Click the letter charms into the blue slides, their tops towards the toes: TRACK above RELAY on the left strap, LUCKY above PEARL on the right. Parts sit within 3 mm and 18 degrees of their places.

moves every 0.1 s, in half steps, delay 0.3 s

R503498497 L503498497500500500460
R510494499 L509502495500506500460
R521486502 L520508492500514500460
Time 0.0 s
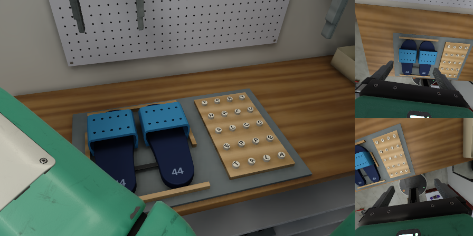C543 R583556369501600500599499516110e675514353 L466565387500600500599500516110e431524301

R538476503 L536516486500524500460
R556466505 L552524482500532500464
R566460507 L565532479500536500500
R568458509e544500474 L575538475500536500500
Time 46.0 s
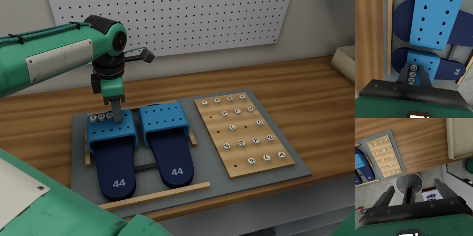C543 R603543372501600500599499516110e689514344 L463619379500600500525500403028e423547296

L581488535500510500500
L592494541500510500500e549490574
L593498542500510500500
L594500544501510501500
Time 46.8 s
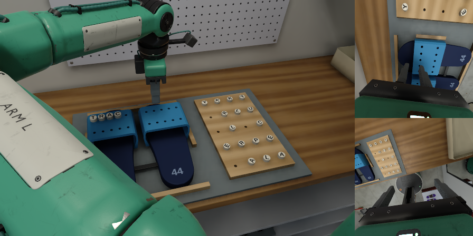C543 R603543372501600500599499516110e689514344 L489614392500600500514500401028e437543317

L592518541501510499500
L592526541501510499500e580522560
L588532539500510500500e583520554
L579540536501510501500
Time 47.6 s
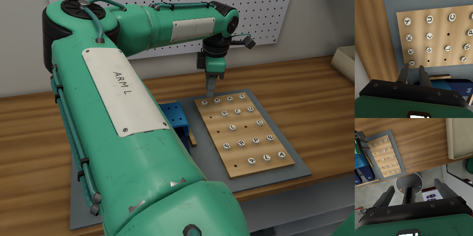C543 R604543372501600500599499516110e689514344 L527624409499600499499499400028e467548341

L500520497500502500500
L497510497500502500500
hold
L499500499
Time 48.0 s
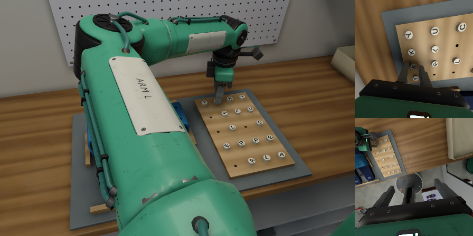C543 R603543372501600500599499516110e689514344 L533634412500600499494499400028e474555345

hold
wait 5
L499498499500500500472
hold
L500498497
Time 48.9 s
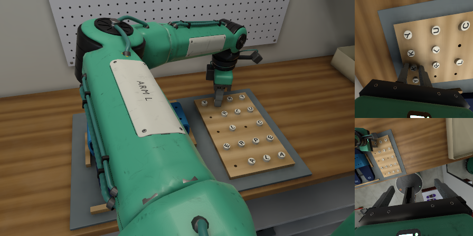C543 R604543372501600500599499516110e689514344 L533635412500600499493499400028e474556345

hold
L500492497
L499482499
L496464496e500478500
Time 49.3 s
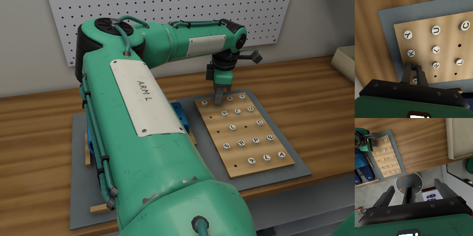C543 R604543372501600500599499516110e689514344 L533635412500600499493499400016e474556345

L489448491500496500500
L471436483500492500500
L447436472500490500500
L428442463500488500500
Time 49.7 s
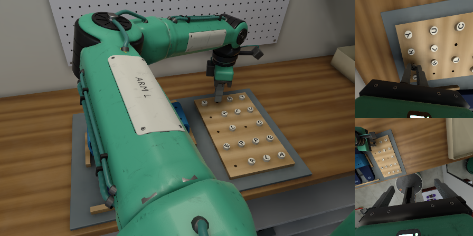C543 R604543372501600500599499516110e689513344 L532629412500600500494500400015e472551344

L413452455500488500500e426470452
L404462452500488500500e423478446
L403472451499488499500e425484442
L402480449499488499500
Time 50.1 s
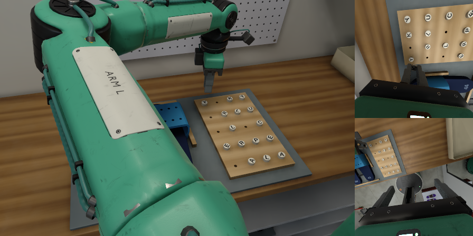C543 R603543372501600500599499516110e689514344 L519617405500600500503500400015e458544336

L402486449499488501500
L402490449499488501500
L400494450500488500500e441502432
L403498451500488500500e446502433
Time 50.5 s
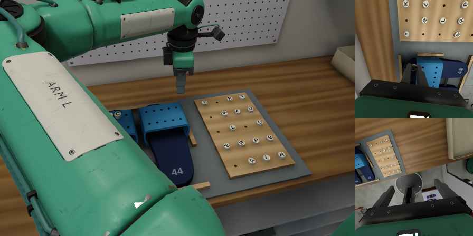C543 R603543372501600500599499516110e689513344 L498612395500600500511500401015e442542322

L411502454500488500500e453502434
L422506460500490500500
L441510468499492501500
L461510479499494501500
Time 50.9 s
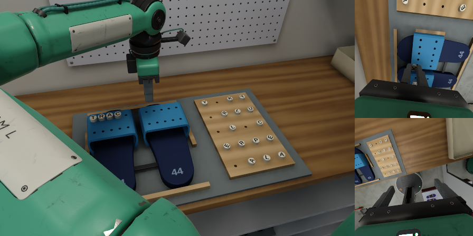C543 R603543372501600500599499516110e689514344 L478612385500600500520500402015e430542307

L477510486500496500500
L490506493500498500500
L497504497
hold
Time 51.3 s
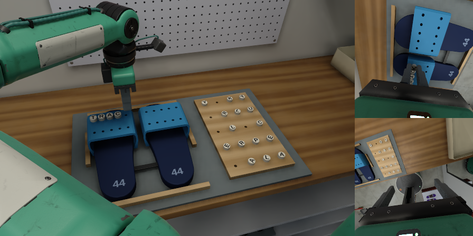C543 R603543372501600500599499516110e689514344 L468615381500600500524500403015e425544300

hold
hold
hold
hold
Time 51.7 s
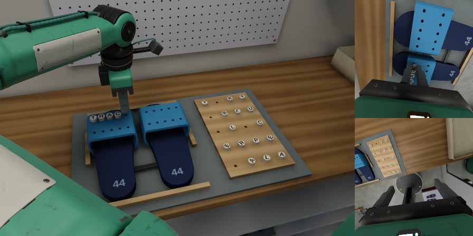C543 R603543372501600500599499516110e689514344 L468615380500600499525499403015e425545300

hold
hold
L501506499
L503516497
L502524496
L500522497
L501512499
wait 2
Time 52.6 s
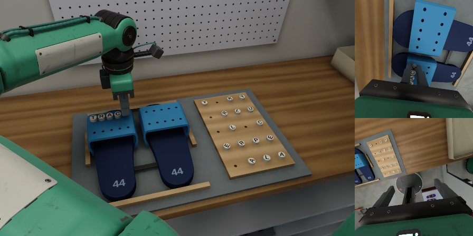C543 R603543372501600500599499516110e689514344 L468619380500600499525499403015e425546300

hold
L501514499
L501524499
L500526497
L500524497
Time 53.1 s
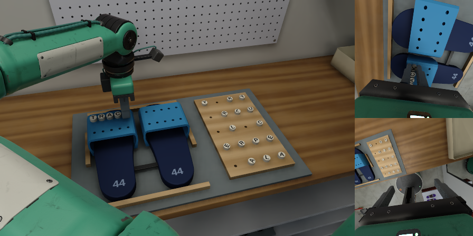C543 R603543371501600500599499516110e689514344 L468620380500600500525500403015e425547300

L500510497
L501496499
L501492499
Le501492501
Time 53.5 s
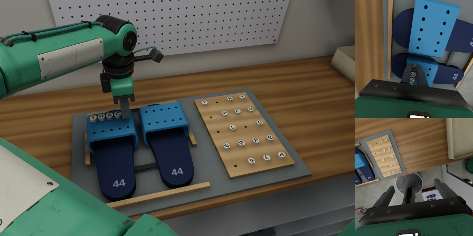C543 R603543372501600500599499516110e689514345 L468620380500600500525500403015e425547300

hold
L503492497
hold
hold
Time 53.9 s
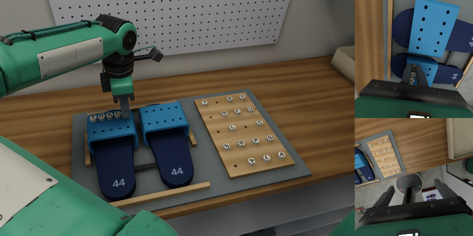C543 R603543372501600500599499516110e689514344 L468620381500600499525499403015e425547300

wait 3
L503498497
L503500497
L503500497
L503500497500500500513
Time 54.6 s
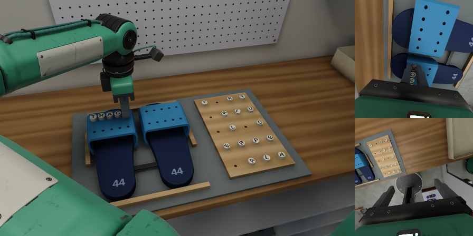C543 R603543372501600500599499516110e689514344 L468620380500600500525500403015e425546300

hold
hold
hold
L499498499
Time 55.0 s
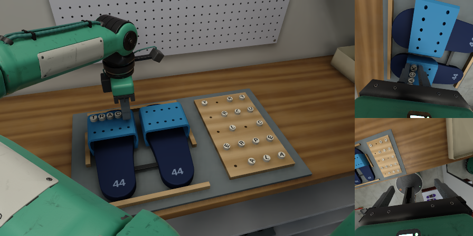C543 R603543372501600500599499516110e689514344 L468620380500600500525500403028e425546300

L500488497
L504476499500498500500
L522470504500492500500
L546470509500486500500
L573476517501478501500e532484549
